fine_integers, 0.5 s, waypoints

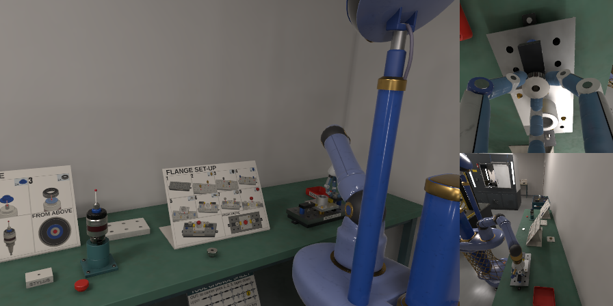R 509 -408 104, 2 0 -100, -76 64 -2, 28, tips 0 -22 146, 18 11 145, -20 12 145. Base. Camera -517 850 641, 82 -53 -23, -53 -85 5
50863,-40807,10384,-13183,28367,-171,2824,0,-2225,14581,1822,1084,14537,-1964,1177,14525,0,0,0

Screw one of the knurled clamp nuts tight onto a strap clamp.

50912,-40743,10314,-14262,27843,-167,3656,0,-2721,14578,2308,1340,14583,-2406,1419,14550,-2,-4,0
